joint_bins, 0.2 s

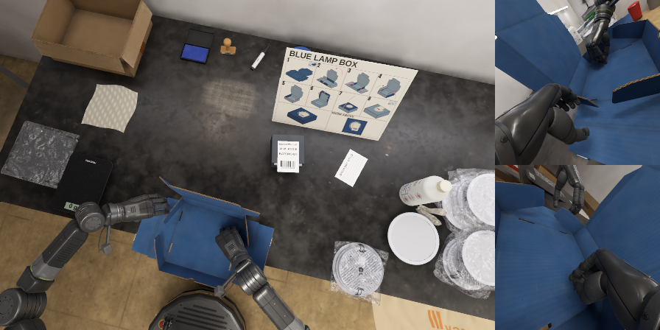R joints 65 36 -63 97 59 -49 7, 571 -51 15, 17 17 -97, 65 72 24, 0, tips 13 43 118, 24 50 126, 3 48 123, -13 50 122, -28 53 110. L joints 76 47 -65 77 109 -54 -47, 606 193 56, 12 -23 -97, -44 86 -26, 50, tips 15 -14 125, 21 -79 125, 4 -79 126, -13 -79 121, -28 -82 109. Torso joints 205. Base. Camera 601 -127 1113, 22 5 -97, 22 -98 0

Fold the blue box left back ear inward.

128 128 128 128 128 128 128 0 128 128 128 128 128 128 128 128 128 128 128 128 128 128 128 128 124 124 142 115 137 148 132 128 128 128 128 128 128 128 128 128 128 128 128 128 128 128 128 128 128 128
